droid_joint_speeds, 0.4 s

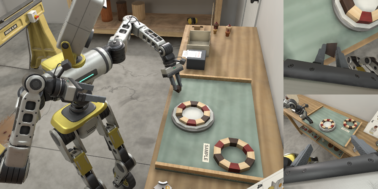R joints 70 42 -14 136 -77 89 10, 302 -85 363, 33 79 -53, 95 -26 20, 110. L joints 86 126 -100 134 -98 53 1, 263 438 63, 44 -6 -90, -14 -99 0, 27. Torso joints 425. Base. Camera 945 -462 925, -57 53 -63, 72 69 -7

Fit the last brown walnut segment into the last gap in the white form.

[0.00, 0.00, 0.00, 0.00, 0.00, 0.00, 0.00, 0.00, 0.08, -0.23, 0.35, 0.09, 0.19, 0.33, 0.13, 0.85, 0.001, 0.000, 0.000, 0.000]
